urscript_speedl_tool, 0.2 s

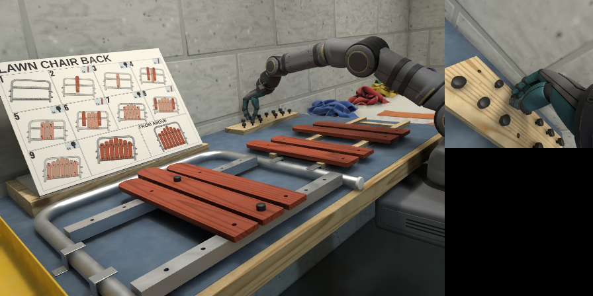R 80 256 1276, -7 99 7, -67 -10 73, 8, tips 13 30 104, 20 50 105, 5 51 105. Base. Camera 289, -3 27 96, 100 10 0

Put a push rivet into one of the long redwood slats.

speedl(in_tool([-0.002, 0.002, -0.004, 0.00, 0.00, 0.00]), a=5)
rq_move(255)
set_thumb([0.000, 0.000, 0.000])
set_index([0.000, 0.000, 0.000])
set_middle([0.000, 0.000, 0.000])
set_base([0.000, 0.000, 0.00])
